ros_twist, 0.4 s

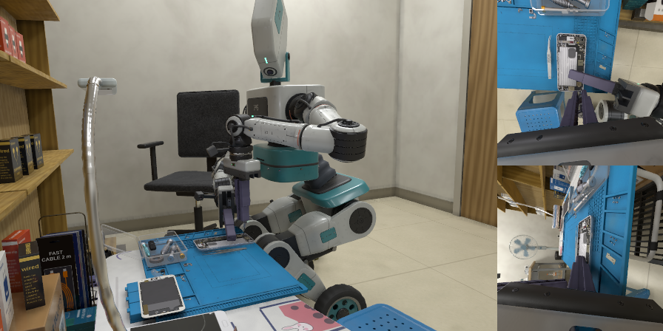R 356 325 18, 18 92 -35, -7 -34 -94, 0. L 313 305 65, 0 -1 -100, 21 -98 0, 9. Camera 631 1286 373, -32 -93 -16, -94 33 -3

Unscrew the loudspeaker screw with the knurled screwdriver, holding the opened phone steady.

right_twist: {linear: {x: 0.000, y: 0.000, z: 0.000}, angular: {x: 0.00, y: 0.00, z: 0.00}}
right_gripper: {position: 0.000}
left_twist: {linear: {x: -0.002, y: 0.003, z: 0.003}, angular: {x: 0.00, y: 0.00, z: 0.00}}
left_gripper: {position: 0.000}
